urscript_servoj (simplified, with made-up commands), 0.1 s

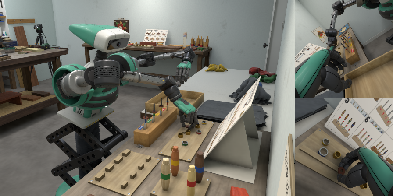R joints 129 20 -113 101 70 -66 88, 575 12 26, 0 0 -100, 100 0 0, 17, tips 15 30 125, 24 63 126, 6 62 125, -10 40 66, -21 39 60. L joints 71 91 -42 106 147 -80 -68, 427 291 150, 3 -34 -94, -8 94 -34, 34, tips 15 -22 125, 21 -71 125, 4 -71 126, -12 -72 122, -27 -74 109. Torso joints 136. Base. Camera 901 -1038 524, -43 84 -32, 89 45 0
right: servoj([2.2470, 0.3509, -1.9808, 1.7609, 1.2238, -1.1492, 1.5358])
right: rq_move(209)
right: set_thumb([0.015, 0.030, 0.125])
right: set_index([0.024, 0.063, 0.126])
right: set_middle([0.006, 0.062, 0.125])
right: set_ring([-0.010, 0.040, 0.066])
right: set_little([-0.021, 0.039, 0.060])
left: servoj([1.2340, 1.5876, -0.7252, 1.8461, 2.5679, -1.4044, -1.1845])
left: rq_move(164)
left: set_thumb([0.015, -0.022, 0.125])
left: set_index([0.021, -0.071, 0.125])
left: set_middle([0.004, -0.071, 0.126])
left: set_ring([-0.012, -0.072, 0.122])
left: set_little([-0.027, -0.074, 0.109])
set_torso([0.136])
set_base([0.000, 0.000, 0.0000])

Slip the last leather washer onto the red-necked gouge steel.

right: rq_move(246)
right: set_thumb([0.015, 0.034, 0.123])
right: set_index([0.024, 0.061, 0.125])
right: set_middle([0.006, 0.062, 0.124])
right: set_ring([-0.009, 0.040, 0.066])
right: set_little([-0.021, 0.039, 0.059])
left: set_index([0.021, -0.072, 0.125])
left: set_little([-0.027, -0.075, 0.109])
